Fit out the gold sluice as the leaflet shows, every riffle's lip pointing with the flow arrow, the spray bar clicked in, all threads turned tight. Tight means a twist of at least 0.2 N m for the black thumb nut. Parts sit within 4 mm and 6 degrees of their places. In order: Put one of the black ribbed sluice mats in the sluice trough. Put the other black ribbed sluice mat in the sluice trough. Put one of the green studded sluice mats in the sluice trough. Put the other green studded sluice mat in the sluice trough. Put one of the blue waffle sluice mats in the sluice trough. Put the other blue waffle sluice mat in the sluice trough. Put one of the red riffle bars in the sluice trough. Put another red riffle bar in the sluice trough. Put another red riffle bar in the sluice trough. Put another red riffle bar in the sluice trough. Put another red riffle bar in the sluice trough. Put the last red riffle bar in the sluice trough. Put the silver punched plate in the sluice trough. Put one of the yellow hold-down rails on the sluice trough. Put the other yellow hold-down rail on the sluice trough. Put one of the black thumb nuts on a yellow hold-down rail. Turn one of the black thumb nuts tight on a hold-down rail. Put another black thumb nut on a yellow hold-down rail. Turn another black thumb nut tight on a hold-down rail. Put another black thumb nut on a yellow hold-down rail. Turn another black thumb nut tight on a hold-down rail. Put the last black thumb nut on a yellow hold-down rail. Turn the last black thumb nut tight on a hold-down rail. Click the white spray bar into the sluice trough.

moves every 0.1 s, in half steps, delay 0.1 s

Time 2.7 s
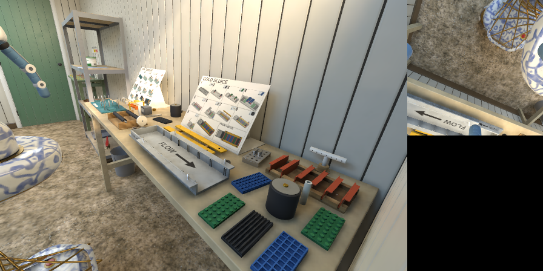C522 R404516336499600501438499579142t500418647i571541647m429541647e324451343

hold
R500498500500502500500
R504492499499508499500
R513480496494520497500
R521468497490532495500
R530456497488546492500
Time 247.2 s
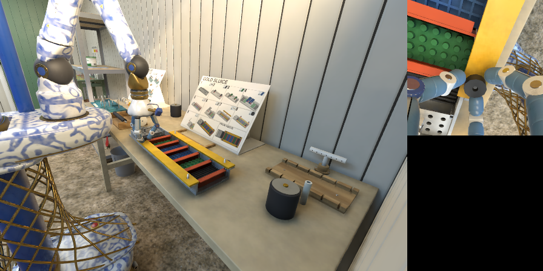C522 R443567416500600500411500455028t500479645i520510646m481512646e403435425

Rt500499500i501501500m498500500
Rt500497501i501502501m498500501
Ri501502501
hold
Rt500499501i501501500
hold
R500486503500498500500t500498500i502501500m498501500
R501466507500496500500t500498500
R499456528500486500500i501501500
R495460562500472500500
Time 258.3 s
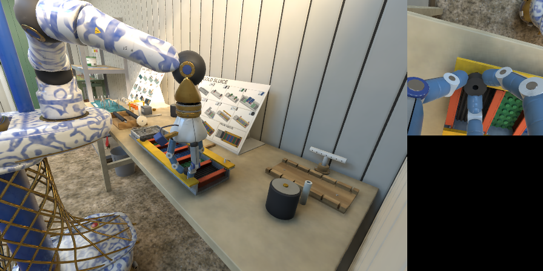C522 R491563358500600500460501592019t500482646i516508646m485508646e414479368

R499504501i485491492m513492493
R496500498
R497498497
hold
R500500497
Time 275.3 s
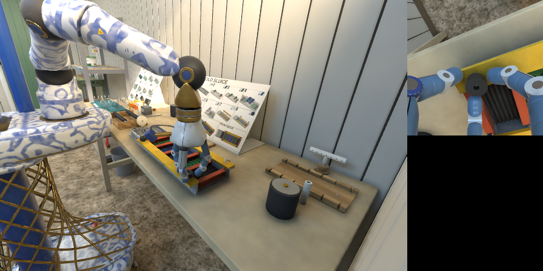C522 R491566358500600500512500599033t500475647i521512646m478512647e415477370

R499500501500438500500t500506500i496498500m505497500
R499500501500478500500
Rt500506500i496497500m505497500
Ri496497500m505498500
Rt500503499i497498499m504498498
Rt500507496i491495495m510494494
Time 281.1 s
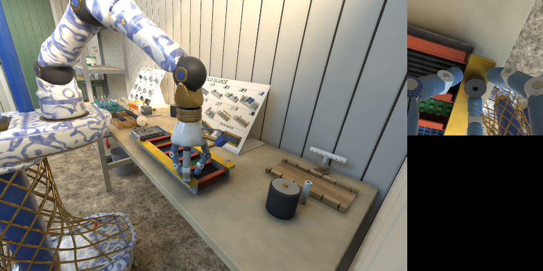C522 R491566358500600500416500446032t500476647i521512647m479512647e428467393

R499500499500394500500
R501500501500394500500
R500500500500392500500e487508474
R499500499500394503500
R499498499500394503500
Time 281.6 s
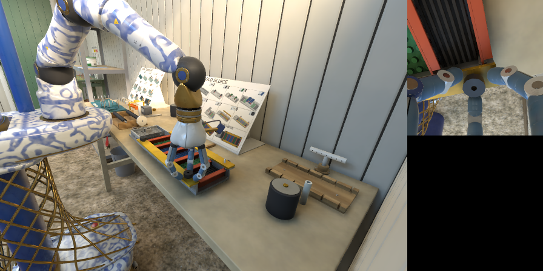C522 R491567358500600500502500400032t500476647i521512647m479512647e424468386

R501498501500394500500e485508475
R501500501500392500500
R500500500501394501500
R500500500501394501500
R499500499500394500500e488512475
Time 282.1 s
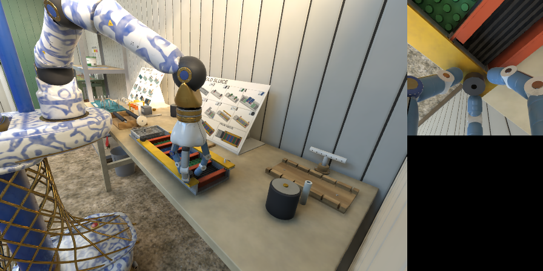C522 R491566358500600500585500448032t500476647i521512647m479512647e421470380

R499500501499394501500
R499500501499392501500
R500500500501394501500e488516478
R500500500501394501500
R500500500499394501500
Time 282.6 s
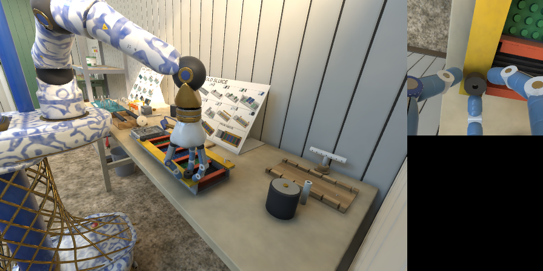C522 R491566358500600500589500545032t500476647i521512647m479512647e418474375

R501500501500394500500e491518481
R500500500500394500500
R499500499500394500500
R499500501499392501500
R500500500499400501500t500503500i497498500m503498500e492518486
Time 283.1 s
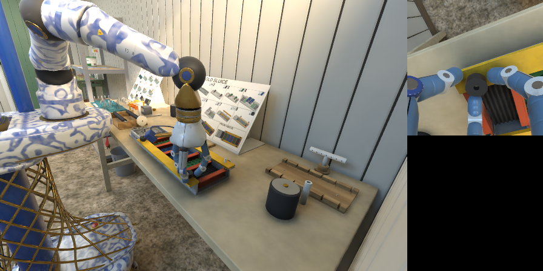C522 R491566358500600500510500600032t500476647i521512647m479512647e415478370

R500500500500438500500t500505500i496497500m505497500
R500500500500478500500t500505500i496497500m505497500
Rt500505500i495497500m506497500
Rt500501499i498499499m503499498
Rt500504498i493496496m508496496
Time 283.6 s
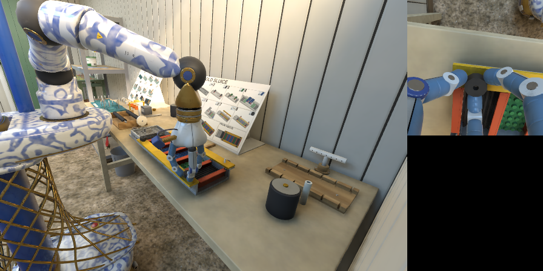C522 R491566358500600500472500596022t500481647i517510647m483509648e414480368

Rt500509495i487493492m514492492
Rt500512495i484491491m517490491
Rt500511495m517491491
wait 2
R500498500500544500500
R500498500500590500500
R500498500500608500500
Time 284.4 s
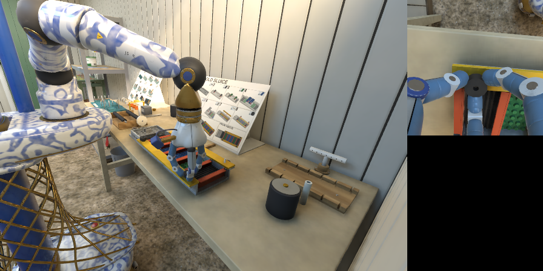C522 R491566358500600500484500599020t500483646i516508646m484509646e415480369

R500498500501606499500e505486512
R500498500500606497500
R500498500500608500500i483494491m515490491
R500498500500608500500e509488516
R501498499500606500500
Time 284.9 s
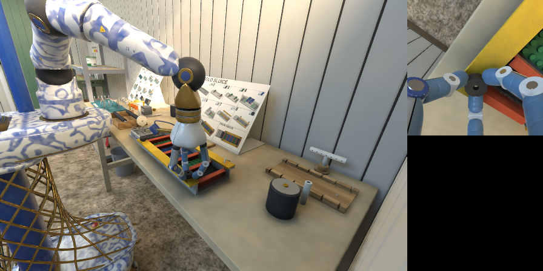C522 R491566358500600500575500566019t500483646i517508646m485509646e417475373

R501498499500606500500
R501498499499606499500
R501498499499608499500
R501498499500608497500e506488516
R501498499500606497500
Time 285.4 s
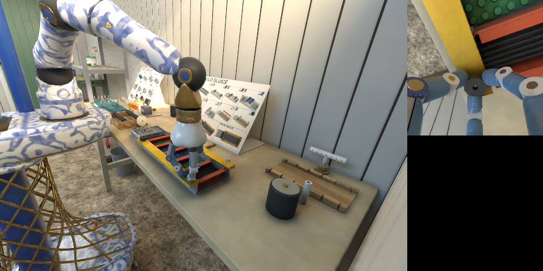C522 R491567358500600500596500471020t500482646i516508646m485508646e420471379

R501498499501606499500
R501498499500608500500
R501498499499608499500e511492520
R501498499499608499500i484494493m515492492
R501498499499606499500
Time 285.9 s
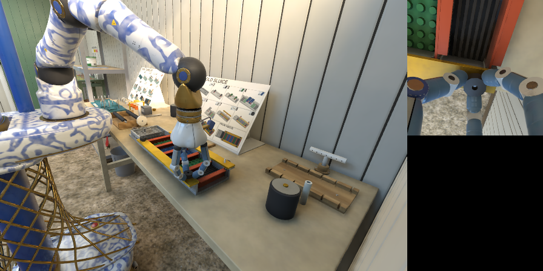C522 R491567358500600500526500404020t500482646i516508645m484508646e423469384

R501498499499606499500
R501498499500608497500
R501498499500606497500e512496519
R501498499500608500500
R501498499500608500500i486493492m517491490
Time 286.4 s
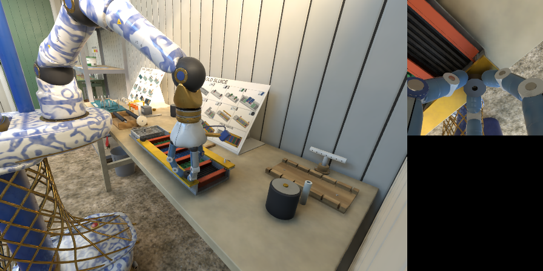C522 R491567358500600500433500426020t500482646i515509646m483508647e426467390

R501498499499606499500
R500498500499606499500e512498519
R500498500499600499500
R500498500500562500500
R500498500500522500500
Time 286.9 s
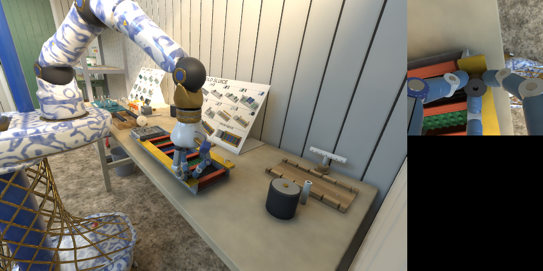C522 R491567358500600500401500516020t500483646i515509646m483508646e429467396

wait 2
Rt500508496i488494494m512493494
Rt500503499i496498498m504498498
Rt500499500i501500500m499500500
Rt500499500i501501500m499500500
Rt500498500i501501500m499501500
Rt500498500i502501500m499501500
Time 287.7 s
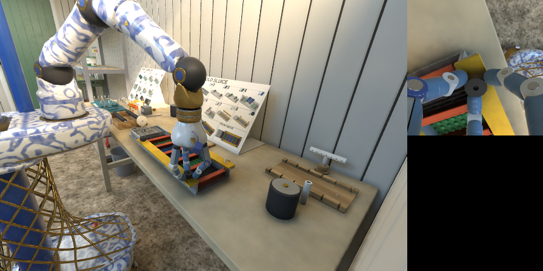C522 R491567358500600500403500525025t500481646i518511647m481510647e430467397

Rt500497500i503501500m498501500
R500500500
Rt500498500i502501500m498501500
Rt500498501
R500500500500494500500m499501500
R500500500500456500500t500498500
R500500500500414500500
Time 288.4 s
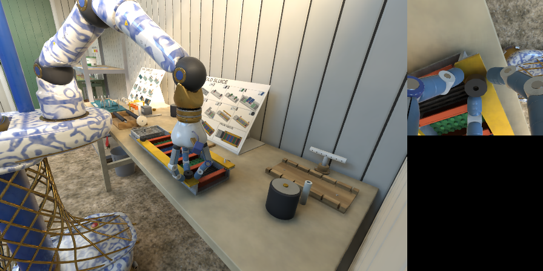C522 R491567358500600500403500524031t500477647i521512647m479511647e430467397

R500498500499396501500
R500498500500392503500e487502474
R500500500500392503500
R499500499500394500500
R499500501500394500500
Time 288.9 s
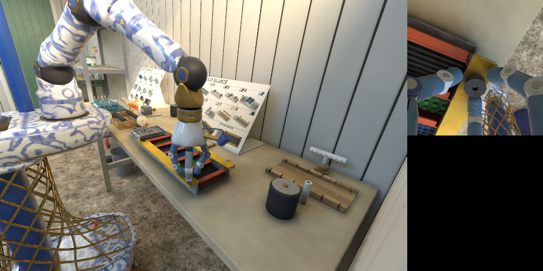C522 R491567358499600500423499437032t500475646i521512647m479512647e427467391

R500500500501392501500e485508473
R500500500501394501500
R499500499500394500500
R499498501500392500500
R500498500500394503500e487512474
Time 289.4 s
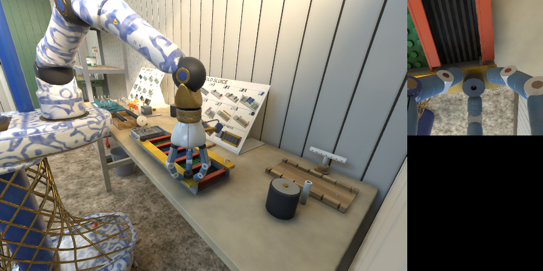C522 R491567358500600500512500401032t500475646i521512647m479512647e423468385

R501500499500394503500
R500502500500394500500
R499500501500392500500
R500500500501392501500
R501500499501394501500e490518477
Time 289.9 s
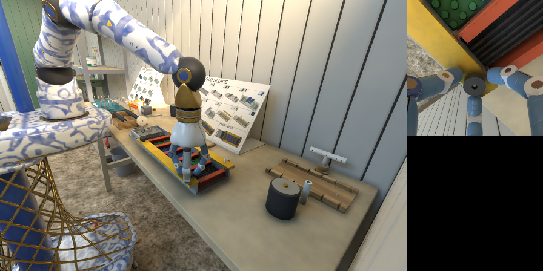C522 R491566358500600500591500458032t500475646i521512647m479512647e420471379

R500500500500394500500
R499500501499394501500
R499500501499394501500e489516480
R500500500500394500500
R500500500500392500500
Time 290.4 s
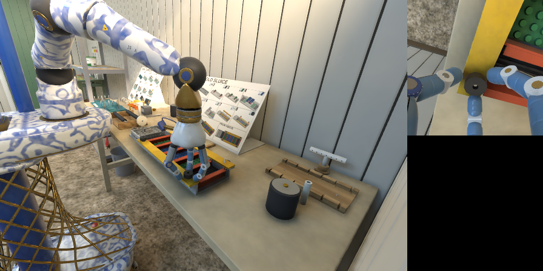C522 R491566358500600500584500554032t500475646i521512647m479512647e417475373

R500500500499392501500
R500500500499394501500
R500500500501394501500e489520483
R499498501501400501500t500502500i497499500m504498499
R500500500500436500500t500508500i493496500m508496499
